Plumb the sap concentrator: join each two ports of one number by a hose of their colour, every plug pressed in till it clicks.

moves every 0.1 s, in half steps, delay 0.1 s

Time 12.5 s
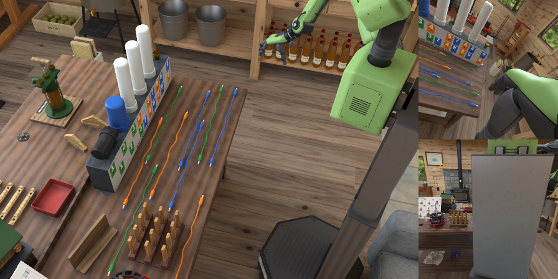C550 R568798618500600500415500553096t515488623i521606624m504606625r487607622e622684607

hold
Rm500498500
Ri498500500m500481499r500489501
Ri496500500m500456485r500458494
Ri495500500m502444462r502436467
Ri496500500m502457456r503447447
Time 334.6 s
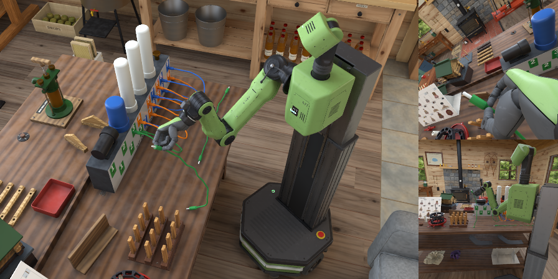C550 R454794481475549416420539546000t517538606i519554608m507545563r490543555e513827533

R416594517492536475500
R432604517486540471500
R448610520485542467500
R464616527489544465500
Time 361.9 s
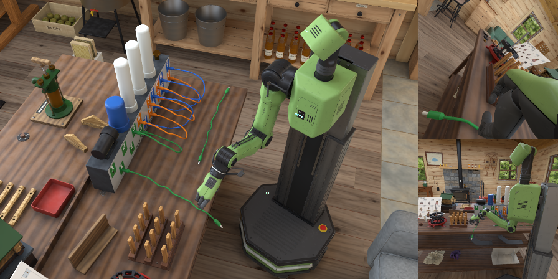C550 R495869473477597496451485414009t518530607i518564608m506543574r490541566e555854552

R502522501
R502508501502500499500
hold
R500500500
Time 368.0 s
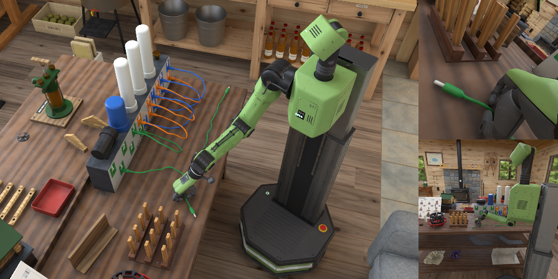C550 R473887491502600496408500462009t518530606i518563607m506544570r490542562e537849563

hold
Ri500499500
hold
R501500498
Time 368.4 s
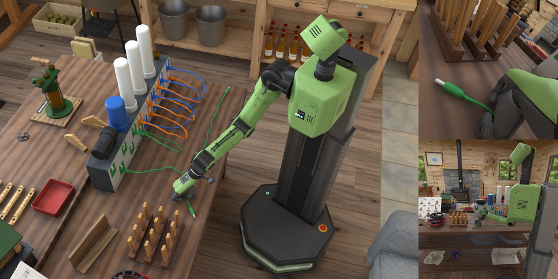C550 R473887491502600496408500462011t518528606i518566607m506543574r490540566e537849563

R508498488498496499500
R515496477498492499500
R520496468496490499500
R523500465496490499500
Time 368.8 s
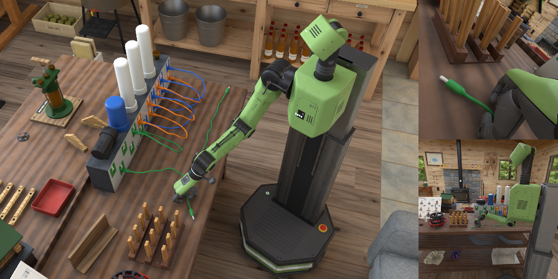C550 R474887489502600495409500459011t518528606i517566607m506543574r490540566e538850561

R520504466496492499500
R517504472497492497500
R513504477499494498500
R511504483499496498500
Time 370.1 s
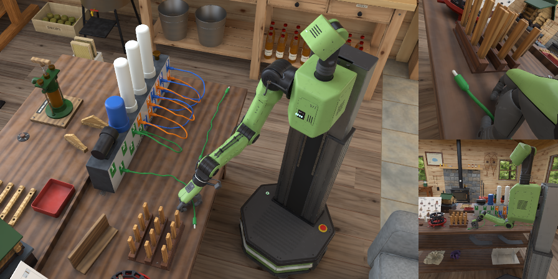C550 R480887480504600492412500452022t517522607i517574607m506543574r490540566e541851555

R502504501t500499500i500499500
R502502501t500506499i500495499m500500499r500500499
R502496501499498502500t501511498i501491498m500500497r500500497
R500486500499498504500t501513497i502489497
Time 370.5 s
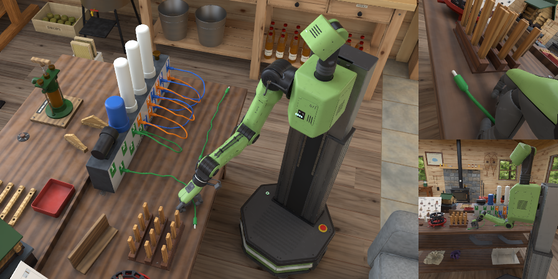C550 R480888480505600492412500452024t516520606i516575607m506543574r490540566e542851555

R500472500496498505500m500500497r500500497
R500464500496498507500t499492502i499505502m500500503r500500502
R500474500m500500503
hold
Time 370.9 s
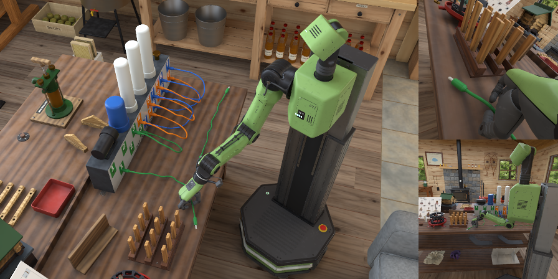C550 R480883480501600490413497451009t517531604i518566605m506543571r490540563e542851556

hold
Rt500499500
R500500500
hold
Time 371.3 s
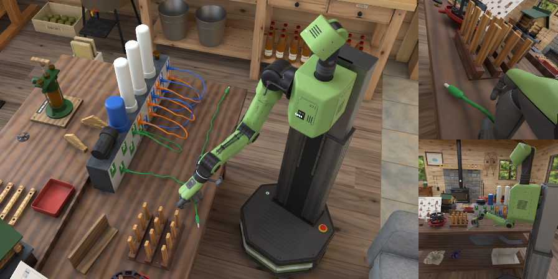C550 R480882480501600490413496451023t516520607i517573607m506543574r490540566e541851556

hold
hold
Rt501505500i501495501
hold
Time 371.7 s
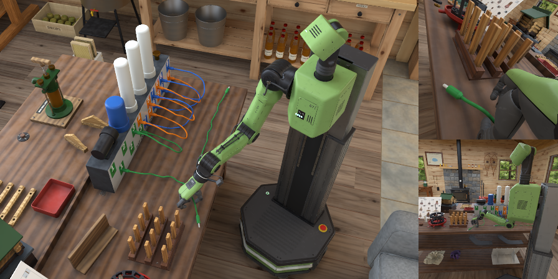C550 R480882480501600490413496451023t516520607i517573607m506543574r490540566e541851556

Ri501495500
Rt500503500i500494500
Ri500494500
Rt500502500
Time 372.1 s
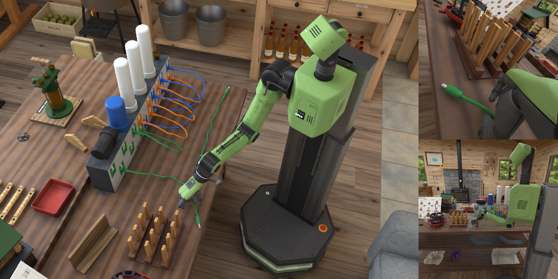C550 R480882480501600490413496451014t517526607i517566608m506543574r490540566e541851556

Rt500503500i501494500
Rt501504499i501494499
Rt500504499i501494499
Rt500504500i500495500
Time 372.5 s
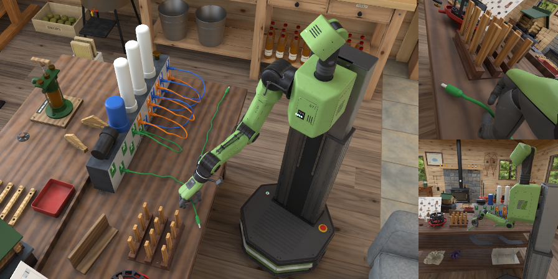C550 R480882480501600490413496451008t517528607i518560608m506543574r490540566e541851556

Rt500503500i501495500
Rt500504500i501495500
Rt500504500i501495500
Rt500504500i500495499
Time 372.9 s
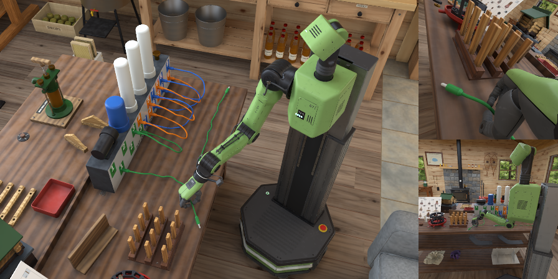C550 R480882480501600490413496451001t518533607i519554608m506543574r490540566e541851556

Rt500504500i500495499
Rt500505499
hold
Rt501504497i501496497
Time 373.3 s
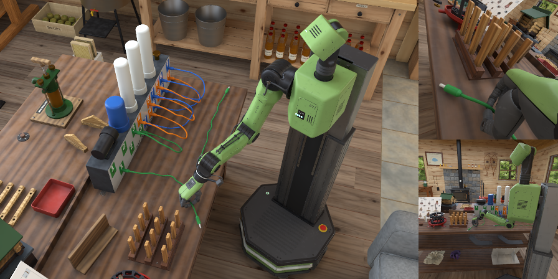C550 R480882480501600490413496451000t517535608i519551609m506543574r490540566e541851556

Rt501508496i502492495m500500497r500500497
Rt501511494i502489493
R496498505499502502500m500500497r500500497
R486496521503502505500m500500497r500500497
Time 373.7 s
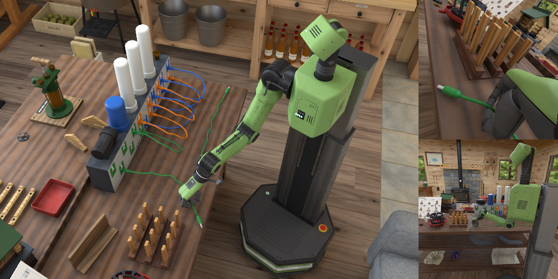C550 R480882480501600490413496451000t517536607i519551608m506543571r490540563e541851557

R475496536507504506500m500500497r500500497
R467504549510508503500m500500497
R464514552512510501500m500500497r500500497
R468522545513508500500m500500497
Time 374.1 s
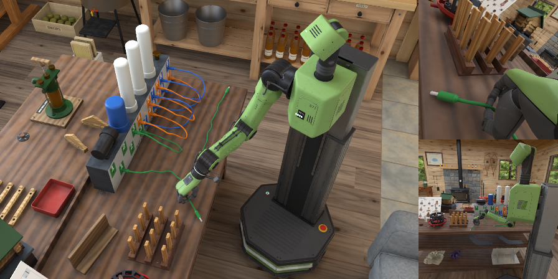C550 R474882488498600495411495454000t517536606i520550608m506543568r490540560e537850562

R477524535511506499500m500500497r500501497
R486524521507504498500m500500497
R492520512505504497500m500501498
R496512505m500501498r500501499
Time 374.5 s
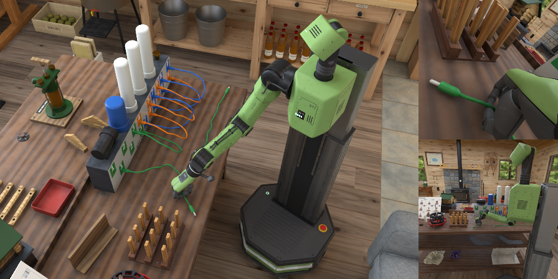C550 R470886494498600501410499457000t517538605i520549607m506543565r490541557e535849564

Rt501509496i501492494m500501499
Rm500501499r500501499
Rt502509496r499501499
hold
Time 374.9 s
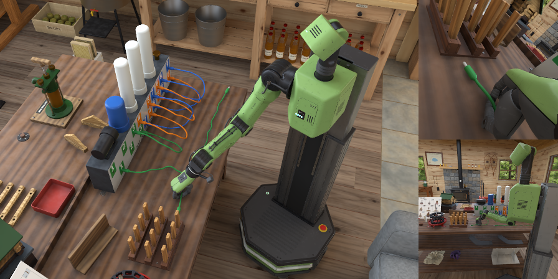C550 R470888494499600502409500458000t517539605i520548607m506545563r490542556e535849564

hold
Rt501502499i500499497m500499502r500500502
Rt498489503i498516501m500499506r501498506
Rt499480503i497528501m500499510r501498507
Rt498478503i497526501m500499509
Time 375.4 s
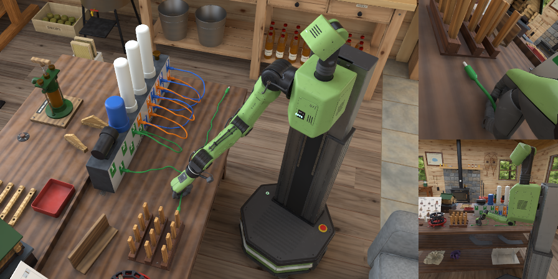C550 R470888494499600502409500458000t517538605i519551607m506544565r490542557e535849564

Rt499482500i497523499m500500506r500499505
Rt499487500i497515499r500499504
Rt500491499i498511499
Rt500493499i499502500
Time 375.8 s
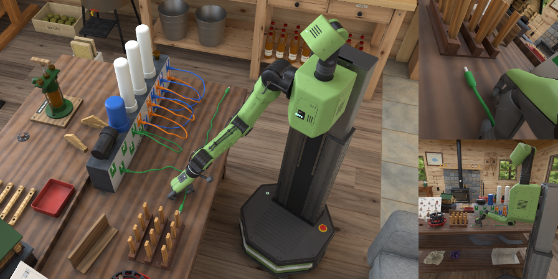C550 R470887494499600502409500458031t515517607i516581607m506544574r490540565e535849564

R503504503t501495499i501495501
R507504504i501493501
R511504505
R511504505500498500500t502498498
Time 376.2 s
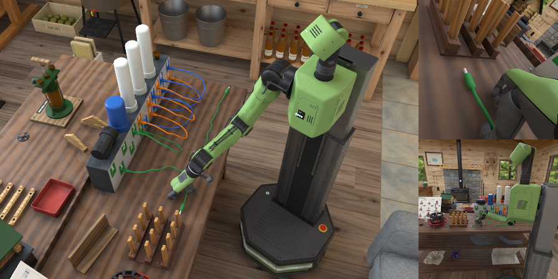C550 R470887494499600502409500458034t515513608i516581607m506544574r490540566e535849564

R508504507
R507504506t502499498
hold
hold
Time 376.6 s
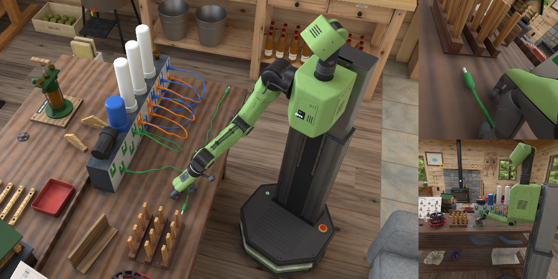C550 R472887495499600502410500457032t516514607i516579608m506544574r490540566e536849565

hold
R502502501t501492507i499508512
R502500501t500483516i499517519
R501500502t499481516i500514518
R499514504502500499500t499488510i502513511
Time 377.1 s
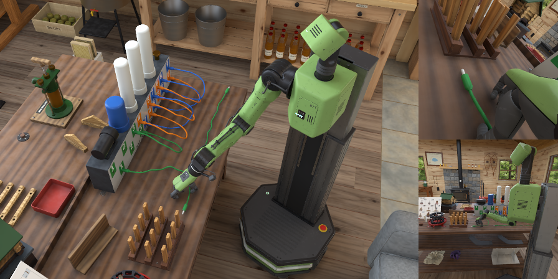C550 R472885495498600501410499457037t517508614i515577617m506544574r490540566e536849566

R495528503t500500503i502515502
R494528500t499504501i501517500
R498526499t499505501i500514499
R498524499504500495500t499511502i499505499m500500497r500500498
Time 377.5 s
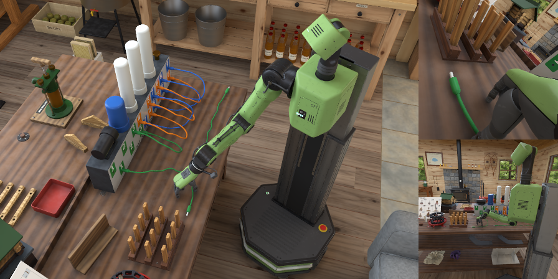C550 R472883495496600500410496457048t516497624i517576628m506544574r490540566e536849567

Rt500518502i500488498r500500497
R498520506m500500497
Rm500500497r500500497
Rt503518500i501490499m500500497r500500497
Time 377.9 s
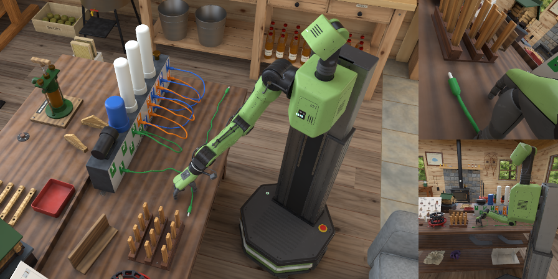C550 R473883495498600501410498457050t513499625i515584626m506544571r490540563e536849565

Rt502515500i500494499m500500497
Rt502513500i500496500m500500497r500500497
Rt503509500i500500501m500500497
Rt502505500i500503499m500500497r500501497
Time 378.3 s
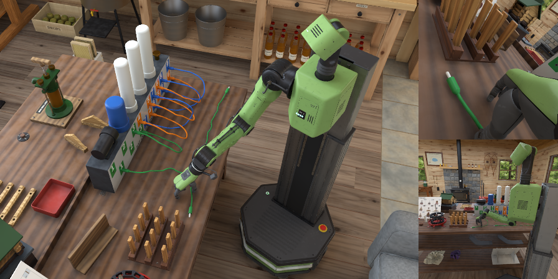C550 R473883494498600502410499457041t513505625i515578626m506544568r490540560e536849565

Rt502502500i500505498m500500497
Ri500506497m500501499r500502499
R493520510500502500500t502505500i500500497m500500502r500501501
R492520514496506501500t503512500i501493497m500500502
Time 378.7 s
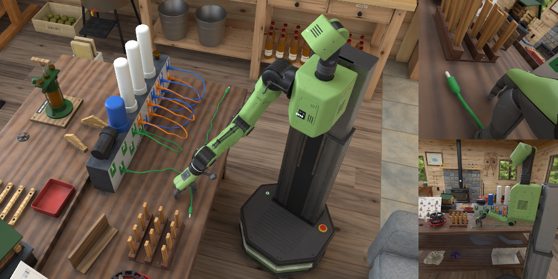C550 R473883494499600502410500457043t512505624i515582624m506544564r490541557e536849564

R489518516493508502500t504516500i501489497m500501500r500501500
R489518516493508502500i501491497m500501498r500501498
R485518514493508502500t504516500
R486518513493510502500m500500498
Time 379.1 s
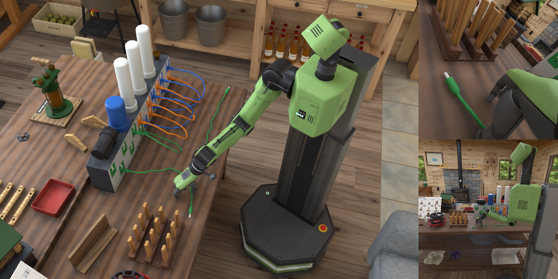C550 R474883494500600499408500461036t511508624i516572620m506545565r490542558e536849565

R483518514491510502500i500500499
R483518514491510502500
R483518514493510502500
R483518514493510502500
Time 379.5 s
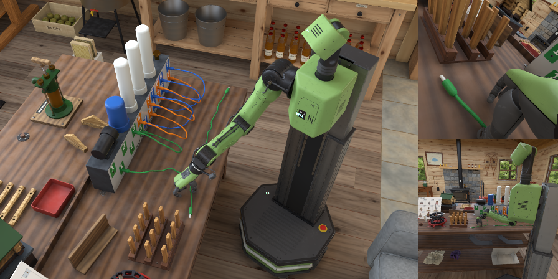C550 R473883495501600495406500467032t510511624i517571619m506545563r490543556e536849566

R483518514493510502500t505511499r499501499
R485518514493510502500
R485518514493510502500
R485518514493510502500
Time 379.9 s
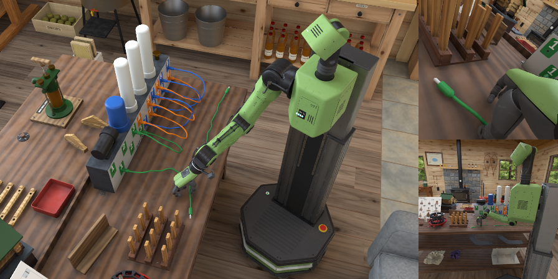C550 R473883495502600491404499473028t512515623i517571618m506545563r489544556e536849567

R486516513493508502500
hold
R486516511
hold
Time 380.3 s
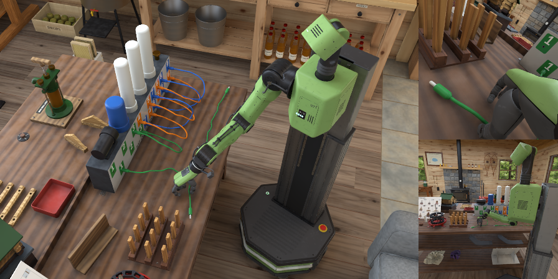C550 R473883495502599487403499477027t513516623i517571618m506545563r489544555e536849568

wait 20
R487516509t502503501i499503500m500500499
R485514508498502501500t502505501i500502500
R483512508497504503500t502506500i500500499
R485510508495504503500t502508500
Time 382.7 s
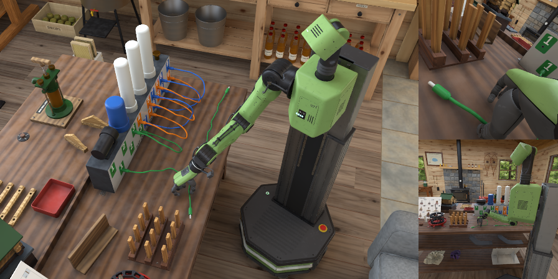C550 R472883495502599487403499477029t514515624i516573618m506545562r489544555e535848569

R485510508
R486508506497502503500
Rt502508499
hold
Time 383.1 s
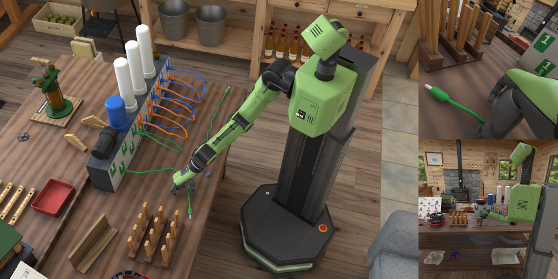C550 R471883495501599485402498479027t514516624i516571618m506545562r489544555e535848569

hold
hold
hold
hold
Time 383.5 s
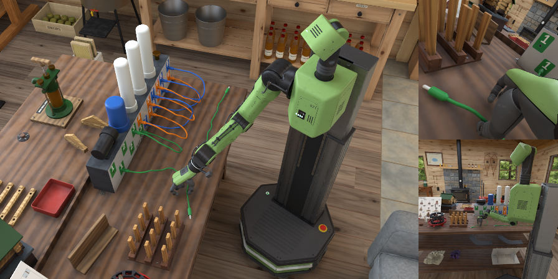C550 R471883496501599485402497479025t516519623i516571618m506545562r489544555e535848570

hold
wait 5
Rt500509499i500496499m500500501r500499501
R495508503t502524495i502484495m500500502
R497512503498502499500t504537487i504475489
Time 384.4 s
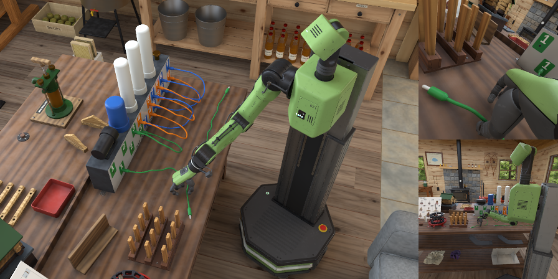C550 R471883496501599485402497479022t517520623i516569617m506545563r489543556e535848570

R497512503m500500501
R499508502t503519481i505484477m500500499
R502506501501500498500t501510474i503487480r500501499
R502508499t500504478i502493487m500500498
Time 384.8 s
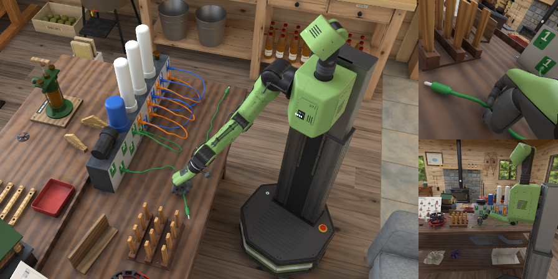C550 R471885496501599484402498480000t520546609i521547597m506545563r489543556e536848570

R501506498t500511486i501489502
R502506499t497489504i496515516m500499507r501498507
R502504499499502498500t497486504i495522516
Rt498487501i496522513m500499507
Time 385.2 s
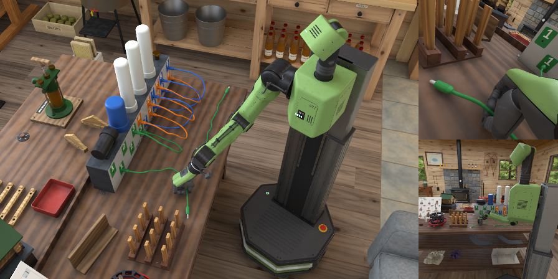C550 R471886496502599484402499480000t519538608i521544598m507544565r490542559e536848570

R500500500500500500500i497515505r500499505
Rt499496499m500500502r500499504
Rt500498498m500500505
Ri500501500m500500504
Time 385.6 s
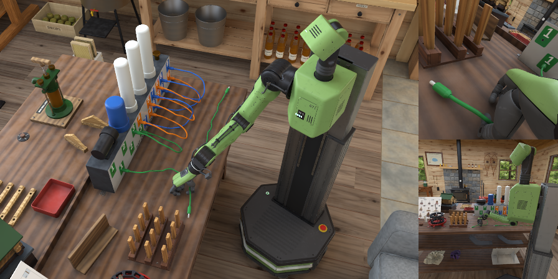C550 R471887496502599484402499481013t517527607i517566608m506544571r490540565e536848570

hold
Rt500500499
hold
hold
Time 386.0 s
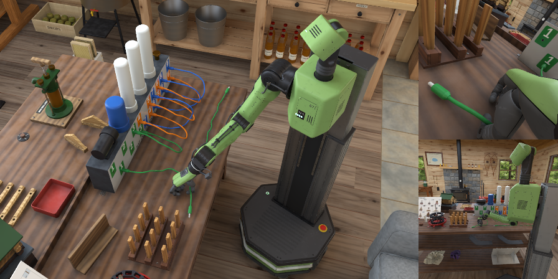C550 R471887496502599484402499481014t518526606i517566608m506543574r490540566e536848570

R498492499499500502500
R494484500499500504500t499501500
R487476500498500506500
R483474501498500506500
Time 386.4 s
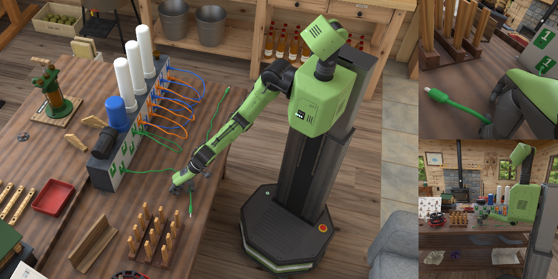C550 R470884496500599483402497481013t517527606i517566608m506543574r490540566e535848571

R477476500500500506500
R473480498500502506500
R470484495
R471488491499504504500
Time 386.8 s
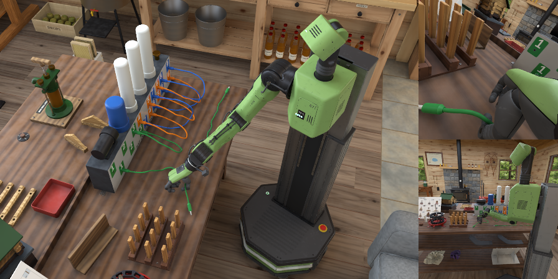C550 R464879496496598483402493482013t517527606i517566608m506543574r490540566e531847570

R476492491498504501500
R480496490t501500500
R486498490498504499500
R493500489
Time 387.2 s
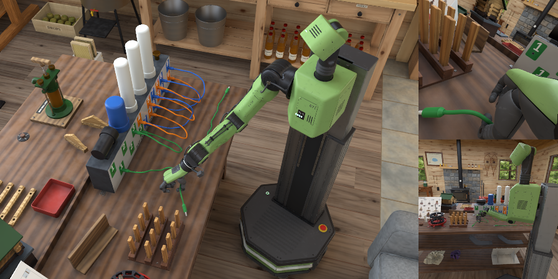C550 R460879494495598482402492484013t517527606i517566608m506543574r490540566e529846568

R497500495498502499500t500501500
R501500498
hold
hold
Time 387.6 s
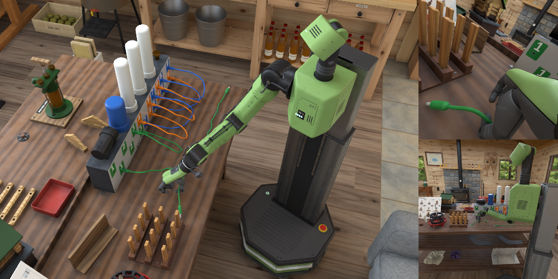C550 R460878493496598481401493485013t518527607i517566608m506543574r490540566e529846566

hold
hold
hold
R500500500
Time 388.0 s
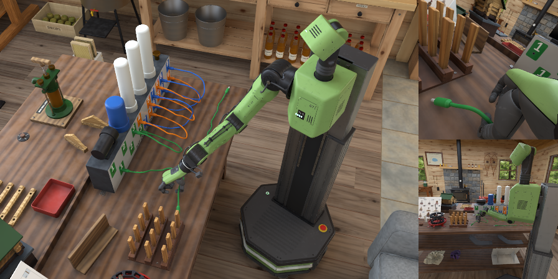C550 R460878493496598481401493485013t518528606i517566608m506543574r490540566e529846566

hold
Rt499500500
hold
R501492498499498502500
